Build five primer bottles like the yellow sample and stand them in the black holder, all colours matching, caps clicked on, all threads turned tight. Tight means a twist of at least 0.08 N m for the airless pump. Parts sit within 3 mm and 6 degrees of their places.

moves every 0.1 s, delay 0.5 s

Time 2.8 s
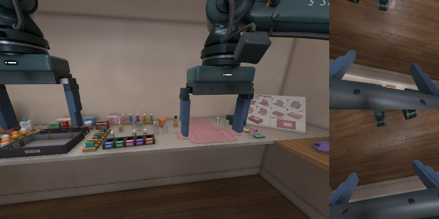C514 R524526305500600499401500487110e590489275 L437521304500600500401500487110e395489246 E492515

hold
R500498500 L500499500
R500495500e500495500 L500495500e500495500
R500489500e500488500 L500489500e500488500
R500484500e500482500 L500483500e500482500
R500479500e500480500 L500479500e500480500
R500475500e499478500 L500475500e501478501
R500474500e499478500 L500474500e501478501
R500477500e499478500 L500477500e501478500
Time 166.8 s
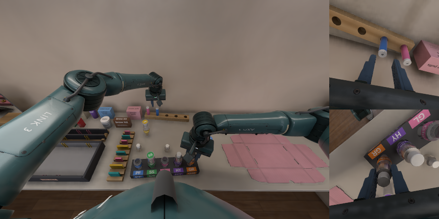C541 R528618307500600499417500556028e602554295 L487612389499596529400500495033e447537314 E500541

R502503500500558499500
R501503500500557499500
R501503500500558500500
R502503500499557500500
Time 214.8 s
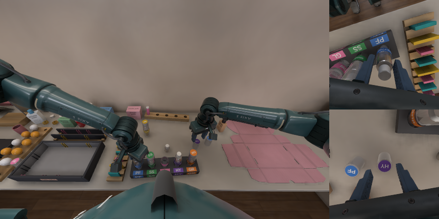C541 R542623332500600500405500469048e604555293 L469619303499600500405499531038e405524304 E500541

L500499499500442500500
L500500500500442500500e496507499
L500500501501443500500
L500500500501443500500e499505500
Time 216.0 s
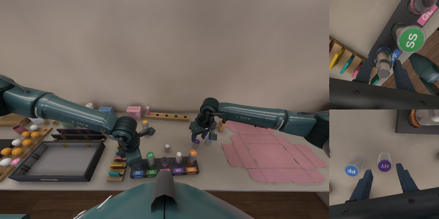C541 R542623332500600500405500469048e604555293 L469619303500600500556500417038e400533303 E500541

L500500500501443500500e498505499
L500501499501443500500
L500500500501446500500
L500500500500465500500
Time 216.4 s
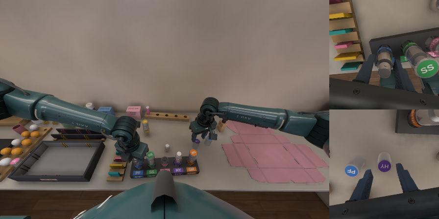C541 R542623332500600500405500469048e604555293 L469618303500600500599500485038e399536302 E500541

hold
L500500500500498500500
L500500500500500500484
hold
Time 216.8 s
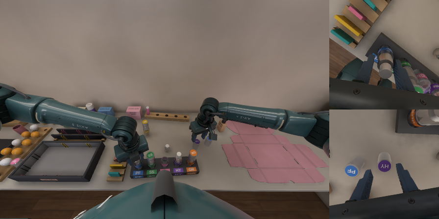C541 R542623332500600500405500469048e604555293 L469619303499600500578500563038e398539302 E500541

hold
hold
hold
L500500500500500500492
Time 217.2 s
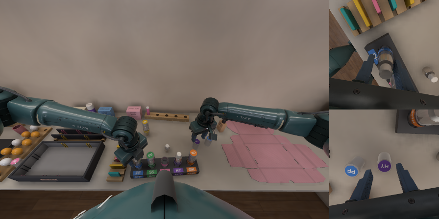C541 R542623332500600500405500469048e604555293 L469619303499600500563500578038e398540302 E500541

hold
hold
hold
hold
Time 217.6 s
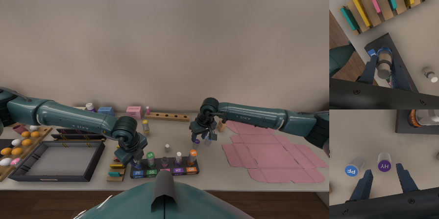C541 R542623332500600500405500469048e604555293 L469619303499600500563501578029e398540302 E500541

L500501500
L500503500500504500500
L500503500500523500500e502496502
L500503500500544500500
L500503500499555500500
L500503499499558500500e503491502
L500503499499557500500
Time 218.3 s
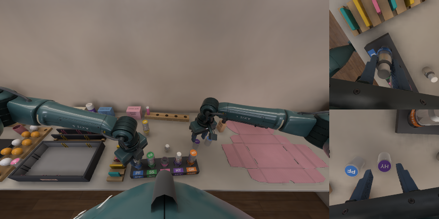C541 R542623332500600500405500469048e604555293 L469619303499600500563500577029e397540302 E500541

L500503499499558500500
L499503499499558501500
L499503499499557501500e504493502
L499503499499558501500
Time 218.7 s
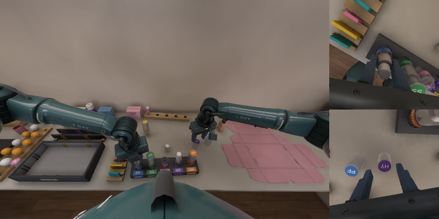C541 R542623332500600500405500469048e604555293 L469619304500600500596500527029e398538302 E500541

L499503499498558501500
L499503500499558501500e504493502
L499503500499558501500
L499503500499558501500
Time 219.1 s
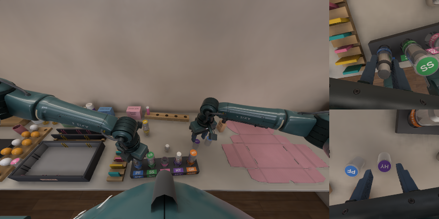C541 R542623332500600500405500469048e604555293 L469619304500600501585500448028e400534303 E500541

L499503500499558501500e505493502
L499503500499558501500
L499503500500557501500
L499503500500558501500e506493502
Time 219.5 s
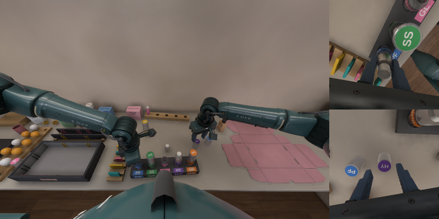C541 R542623332500600500405500469048e604555293 L469619304500600500509500400028e401530303 E500541

L499503500500558501500
L499503500499558501500
L499503500499557501500
L499502500500557501500e507493502
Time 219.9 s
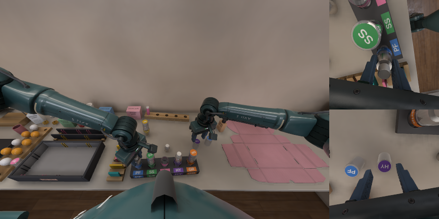C541 R542623332500600500405500469048e604555293 L469619304500600500433500426028e403527304 E500541

L499502499500558501500e502499501
L499503500500559501500e498506500
L499503500499557501500
L499503500499558501500
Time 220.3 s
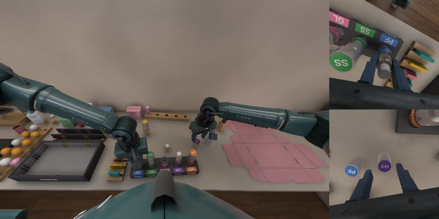C541 R542623332500600500405500469048e604555293 L469619303500600500400500498028e404525304 E500541

L499502500500553501510
L499502500500534501507
L499502500500514501500
L500501500
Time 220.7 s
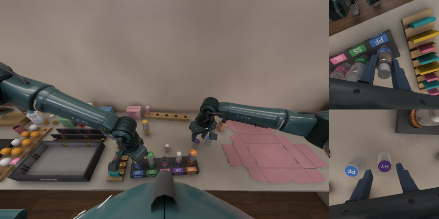C541 R542623332500600500405500469048e604555293 L469619303501600500431501573028e404525304 E500541

L500498500
L500488500
L501479500500496500500e497484495
L500483500501478500500e498488496
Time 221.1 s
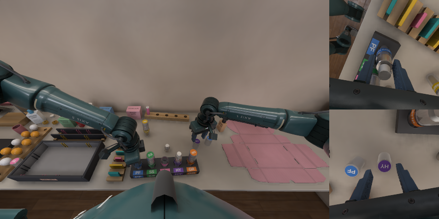C541 R542623332500600500405500469048e604555293 L469619303500600500475500597035e405524304 E500541

L500493500501459500500e497497498
L500500500500449499500e497503499
L500501500500448499489
L500500500500447500500
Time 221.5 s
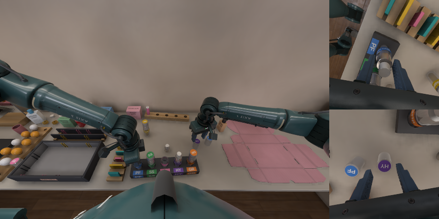C541 R542623332500600500405500469048e604555293 L469616303500600500476500597035e405523304 E500541

L500500500501447500500
L500500500501448500500e498501500
L500500500500448499500
L500500500500447499500
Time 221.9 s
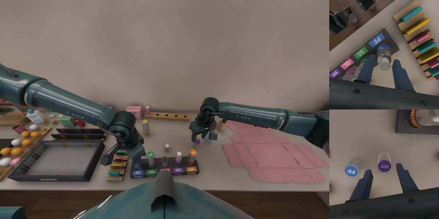C541 R542623332500600500405500469048e604555293 L469613303500600500421500561032e403521303 E500541

L500501500500447500500e498502500
L500500500501447500500
L500500500501447500500
L500500499501446500500e497503500
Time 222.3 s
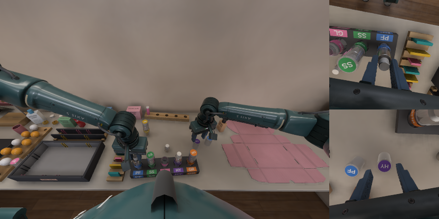C541 R542623332500600500405500469048e604555293 L469613303500600500401500489024e403522303 E500541

L500500500500446500500
L500500500500447499500
L500501500501447499500e497503499
L500500500501448500500
